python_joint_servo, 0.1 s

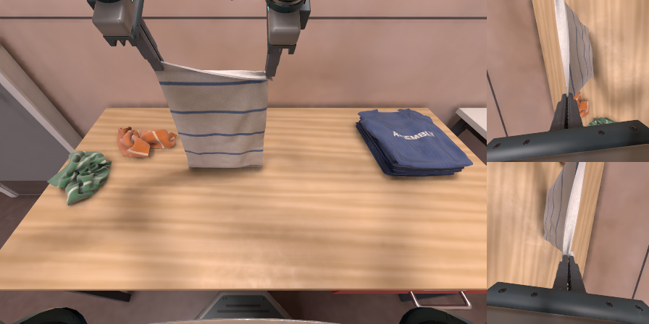R joints 125 25 -100 109 95 -82 -7, 612 -66 1215, 45 0 -90, 90 -1 45, 3. L joints 111 43 -80 113 88 -97 -21, 615 205 1228, 45 -1 -89, -89 1 -45, 3. Torso joints 718. Base. Head 0 50. Camera 133 1 1439, 64 0 -77, 0 -100 0
right.servo_j([2.173, 0.441, -1.742, 1.900, 1.652, -1.425, -0.121])
right.gripper.move(0.003)
left.servo_j([1.939, 0.751, -1.400, 1.979, 1.543, -1.687, -0.359])
left.gripper.move(0.003)
torso.move(0.718)
base.move(0.000, 0.000, 0.000)
head.move(-0.001, 0.874)

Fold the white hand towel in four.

right.servo_j([2.164, 0.451, -1.751, 1.978, 1.700, -1.417, -0.064])
right.gripper.move(0.006)
left.servo_j([1.917, 0.777, -1.399, 2.062, 1.602, -1.701, -0.295])
left.gripper.move(0.002)
torso.move(0.719)
